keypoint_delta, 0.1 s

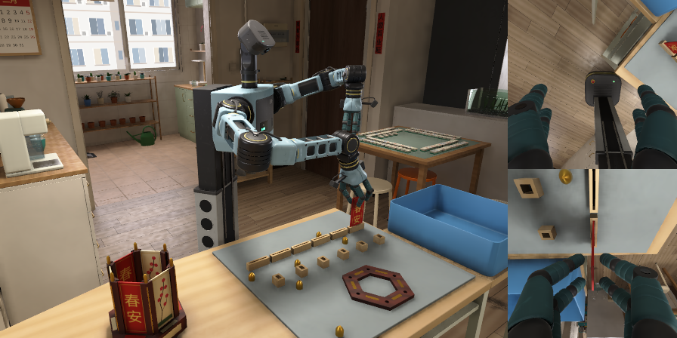R 341 491 1149, 31 93 20, -54 0 84, 18, tips 18 -17 131, 19 17 131, -19 17 131, -19 -17 131. L 379 329 1443, 0 100 0, -37 0 -93, 112, tips 19 66 131, 19 -66 131, -19 -66 131, -19 66 131. Base. Camera 620, 0 32 95, 100 1 0

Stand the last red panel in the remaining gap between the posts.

R500501500496499507505499493t500504500i500495500m500494500r500506500 L500500500 B500500500
